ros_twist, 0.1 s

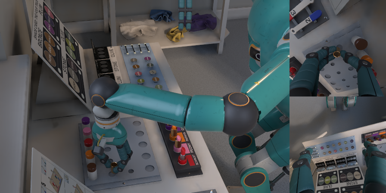R 385 -49 255, 0 0 -100, 0 100 0, 126, tips 0 -75 146, 12 74 147, -12 74 147. L 594 400 40, -4 1 -100, 94 -33 -4, 9, tips 0 14 146, 12 -11 147, -12 -13 147. Camera 517 1133 816, -1 -80 -60, -100 1 0

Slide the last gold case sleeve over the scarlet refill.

right_twist: {linear: {x: 0.000, y: 0.000, z: 0.000}, angular: {x: 0.00, y: 0.00, z: 0.00}}
right_gripper: {position: 0.126}
right_thumb: {thumb_x: 0.000, thumb_y: 0.000, thumb_z: 0.000}
right_index: {index_x: 0.000, index_y: 0.000, index_z: 0.000}
right_middle: {middle_x: 0.000, middle_y: 0.000, middle_z: 0.000}
left_twist: {linear: {x: -0.184, y: -0.044, z: 0.087}, angular: {x: 0.00, y: 0.00, z: 0.00}}
left_gripper: {position: 0.000}
left_thumb: {thumb_x: 0.000, thumb_y: 0.000, thumb_z: 0.000}
left_index: {index_x: 0.000, index_y: 0.000, index_z: 0.000}
left_middle: {middle_x: 0.000, middle_y: 0.000, middle_z: 0.000}
